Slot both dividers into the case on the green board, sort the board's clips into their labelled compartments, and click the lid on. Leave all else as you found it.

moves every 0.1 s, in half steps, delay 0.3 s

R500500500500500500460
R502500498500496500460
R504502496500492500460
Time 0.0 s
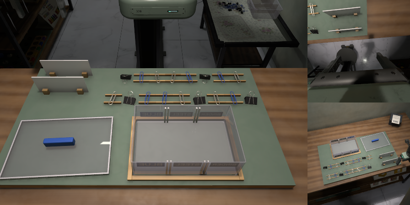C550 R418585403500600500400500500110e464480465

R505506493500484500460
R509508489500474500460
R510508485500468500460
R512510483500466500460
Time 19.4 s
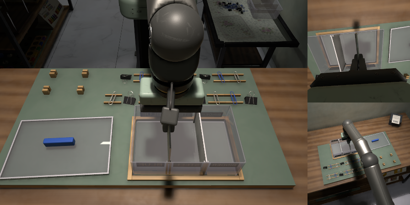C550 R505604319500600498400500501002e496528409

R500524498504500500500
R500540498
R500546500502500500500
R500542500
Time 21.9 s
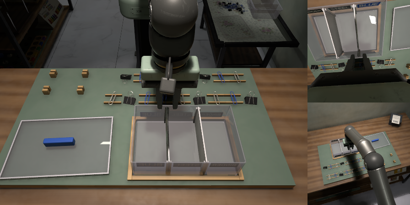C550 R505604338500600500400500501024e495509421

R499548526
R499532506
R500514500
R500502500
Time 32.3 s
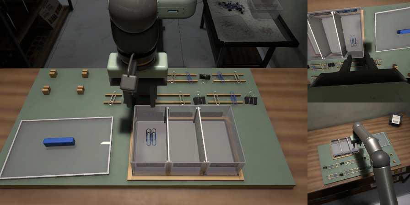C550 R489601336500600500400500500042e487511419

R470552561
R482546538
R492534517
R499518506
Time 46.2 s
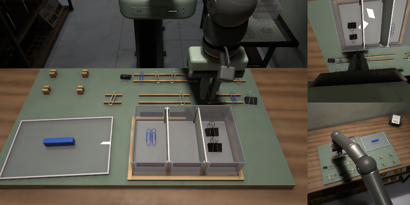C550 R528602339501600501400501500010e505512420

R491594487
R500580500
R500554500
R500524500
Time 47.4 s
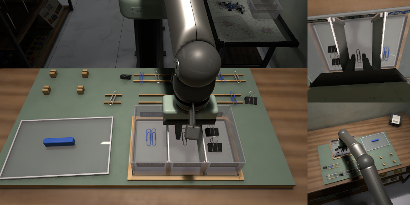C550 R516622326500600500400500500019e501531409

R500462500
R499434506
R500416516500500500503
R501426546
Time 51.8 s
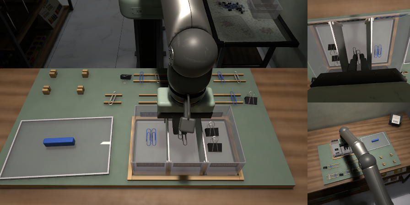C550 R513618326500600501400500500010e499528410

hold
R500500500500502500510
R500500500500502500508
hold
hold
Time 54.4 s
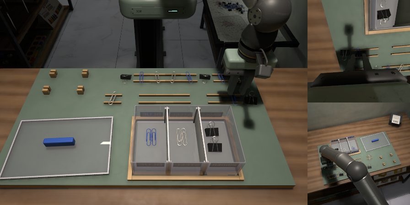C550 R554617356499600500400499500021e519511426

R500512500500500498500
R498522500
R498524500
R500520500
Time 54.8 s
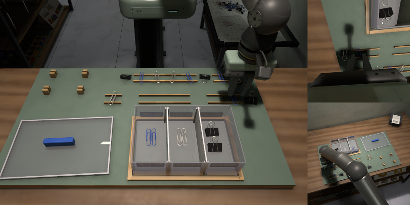C550 R554617357499600500400499500021e519511425

R500514500
R500508500
hold
hold
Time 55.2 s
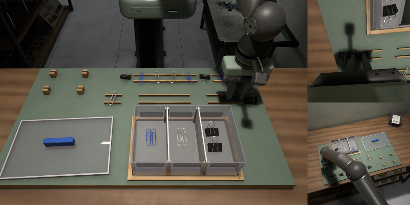C550 R554622357500600500400500500021e520513424

R500500500500500500479
hold
hold
hold
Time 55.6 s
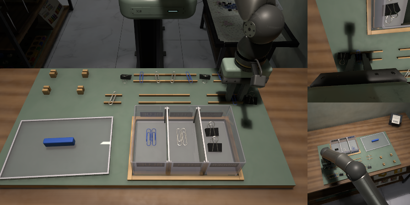C550 R554623357500600500400500500021e520514424

R500498500
R498482498
R493462495
R480440484
R463428470
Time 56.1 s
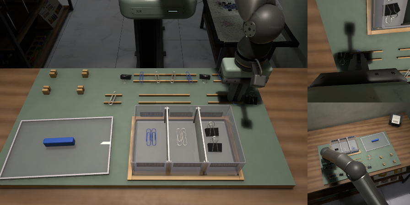C550 R554622357500600500400500500010e520514424

R445432454
R432448445
R423464438
R421474436498500500500
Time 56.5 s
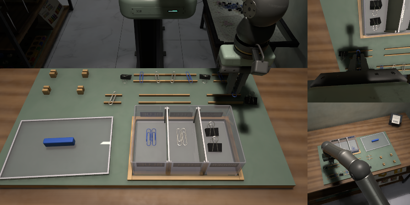C550 R548609352500600500400500500010e516509426

R419484434496500500500
R419492434496502500500
R416498432496502500500
R416500430494500501500
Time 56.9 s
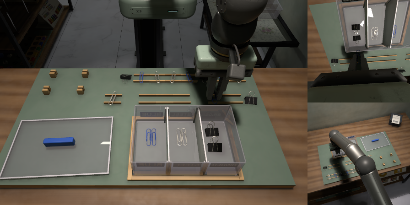C550 R531601338500600499400500500010e507511421

R418500432
R421504434496500500500
R429526441496500500500
R445548454496500500500
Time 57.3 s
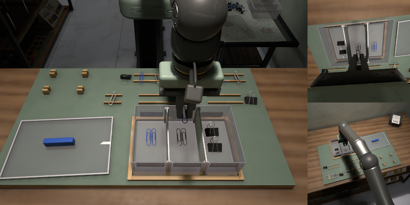C550 R512600324500600496400500500010e499519414

R469574473
R491588491
R500574500498500500500
R500550500
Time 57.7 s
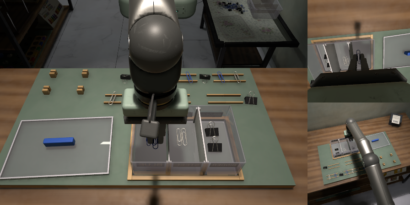C550 R498608312500600494400500501010e492536406

R500522500
hold
hold
hold
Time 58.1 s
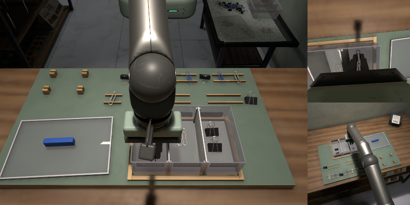C550 R497622312500600493400500501010e492542404

hold
R500500500500500500510
R500502500500500500508
hold
hold
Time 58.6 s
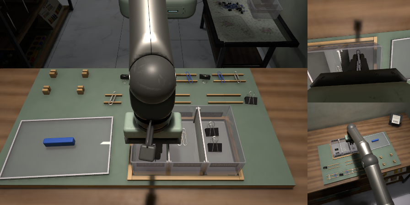C550 R497622312500600493400500501010e492542404

R500490500
R500476500
R498452502
R497426506
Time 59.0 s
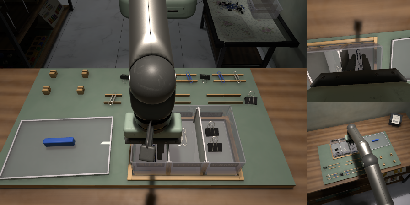C550 R497622312500600493400500501018e492543404

R484418522
R467436546
R453460567500500500507
R448482580
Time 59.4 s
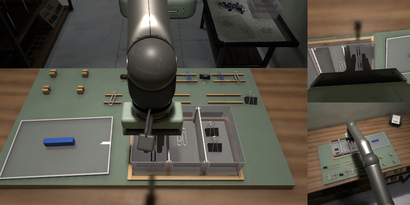C550 R497612313500600493400500501018e492537406

R444498582
R442506582502500500500
R442512582504500500500
R444522582506500499500
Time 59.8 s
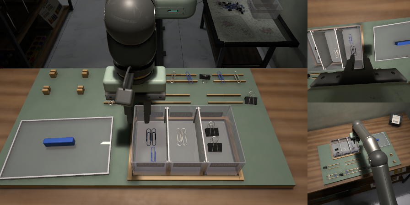C550 R488602326500600493400500500025e486515416

R448536578508500501500
R455550569510500501500
R465552552508500499500
R479544528506500499500
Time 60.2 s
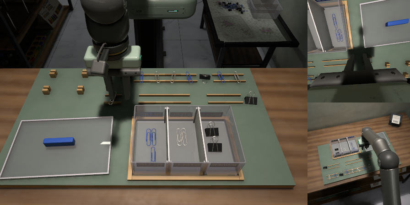C550 R475605345500600494400500500025e480502427

R493528511
hold
hold
hold
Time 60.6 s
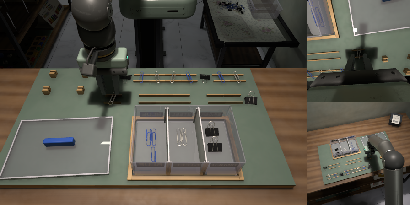C550 R468615356501600500400501500025e476502428

hold
R502512500
R504522500498500500500
R504524500
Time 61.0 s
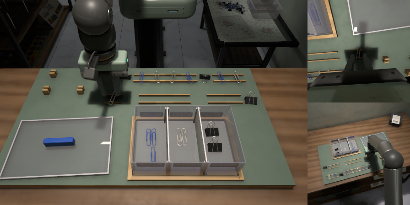C550 R468617357500600500400500500025e476502427

R502520502
R500516500
R500508500
R500502500
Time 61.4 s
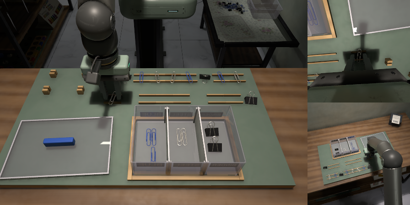C550 R468621357500600500400500500025e476504426

R500500500500500502475
hold
hold
hold
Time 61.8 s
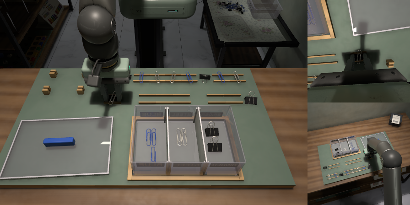C550 R468623357500600500400500500025e476505425

R500498500
R502482500
R506464495
R520442482
R537428468
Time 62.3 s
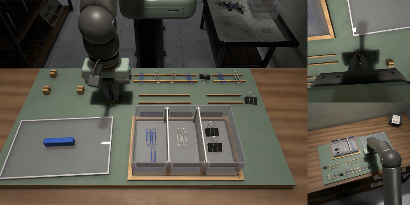C550 R468623357499600500400499500010e477505425

R555436452
R568454441
R576472434498500498500
R577480432494500499500
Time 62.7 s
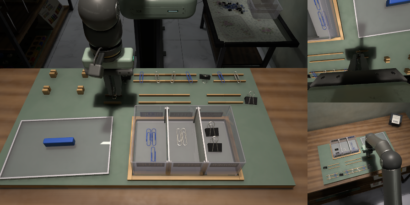C550 R473611353499600500400499500010e480501428

R579490429494500499500
R581496427494500501500
R581500427492500501500
R579504429492500499500
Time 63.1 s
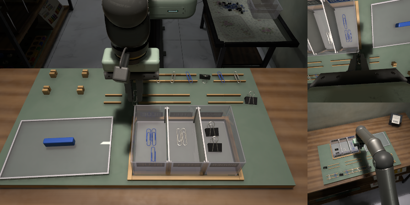C550 R488603338500600498400500501010e487507422

R575516432492500499500
R568536439492500499500
R546564459
R520584480
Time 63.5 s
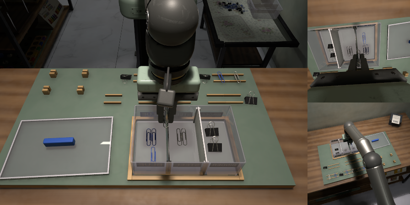C550 R506602322500600494400500501010e496521413

R505574491498500500500
R502548498
R500524502
hold
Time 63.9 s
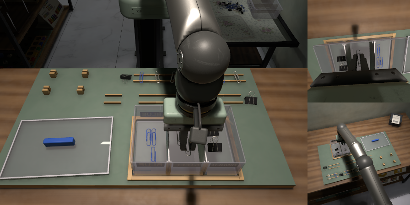C550 R516615313500600490400500501010e502539406

hold
hold
R500500500500500500510
R500500500500500500508
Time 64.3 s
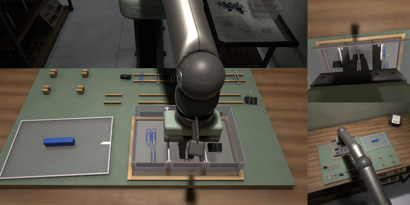C550 R517622312500599490400500501010e502542405

hold
hold
R500496500
R500480500
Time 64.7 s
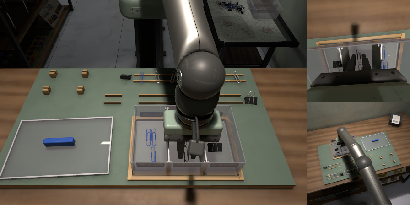C550 R517622312500599490400500501018e502542405

R500460502
R499432512
R497416528500500500507
R494434559
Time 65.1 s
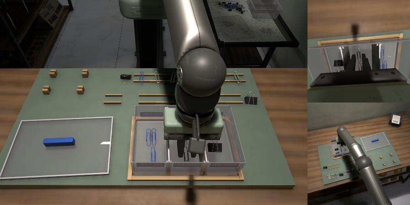C550 R517619313500599490400500501018e502541405

R493466585
R491486604
R489496610
R490502612
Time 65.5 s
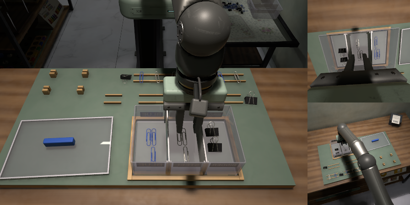C550 R516605322500599489400500501025e501524412

R490506612
R490514612506500499500
R490522612510500501500
R491534606512500501500
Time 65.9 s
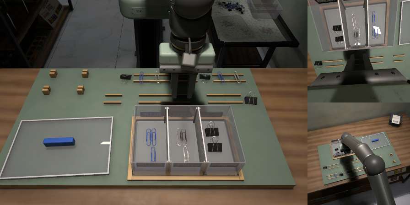C550 R514604346500599489400500501025e500502427

R492544599514500501500
R493546571512500501500
R498540538
R499526514504500500500
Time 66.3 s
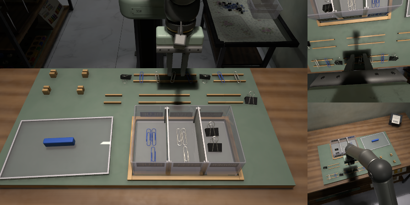C550 R513610370500600495400500501025e498492438

hold
hold
R500500500
hold
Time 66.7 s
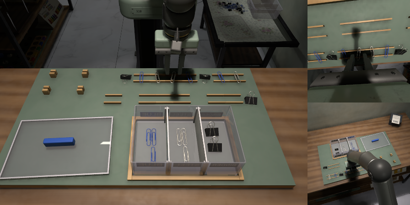C550 R512617378500600500400500500025e499492438

R500510500
R502520502500498500500
R502524502
R502522500
R500514500
